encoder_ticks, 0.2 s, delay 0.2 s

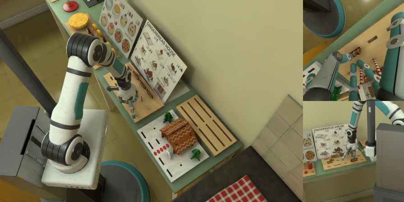R joints -73 47 113 -3 20 38, 195 441 73, 1 -1 -100, 80 61 1, 16, tips 0 -16 146, 113 -37 129, 9 13 147, -9 13 147, -113 -36 129. Torso joints 865. Base. Camera 463 -302 1370, -9 50 -86, 99 9 -6
1214,2586,3335,2019,2270,2485,16,0,-16,146,113,-37,129,9,13,147,-9,13,147,-113,-36,129,865,0,0,2048

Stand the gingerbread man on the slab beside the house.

1190,2552,3301,2024,2340,2566,47,0,-33,146,112,-36,130,19,27,146,-19,27,146,-113,-36,129,865,0,0,2048
